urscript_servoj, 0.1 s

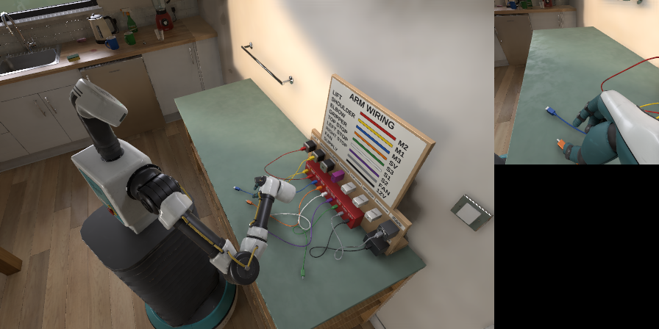R joints 1 56 117 94 -69 1, 382 -247 104, -30 50 -81, 85 52 0, 15, tips 15 25 125, 15 68 126, 6 43 74, -10 40 66, -21 39 60. Torso joints 350. Base. Camera -168 -726 1039, 51 47 -72, 63 -77 -6
servoj([0.0144, 0.9729, 2.0431, 1.6478, -1.2053, 0.0204])
rq_move(214)
set_thumb([0.015, 0.025, 0.125])
set_index([0.015, 0.068, 0.126])
set_middle([0.006, 0.043, 0.074])
set_ring([-0.010, 0.040, 0.066])
set_little([-0.021, 0.039, 0.060])
set_torso([0.350])
set_base([0.000, 0.000, 0.0000])

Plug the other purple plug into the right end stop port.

servoj([0.0108, 0.9806, 2.0401, 1.6569, -1.1986, 0.0144])
set_ring([-0.010, 0.040, 0.065])
set_little([-0.022, 0.039, 0.059])
set_base([-0.002, -0.005, -0.0238])
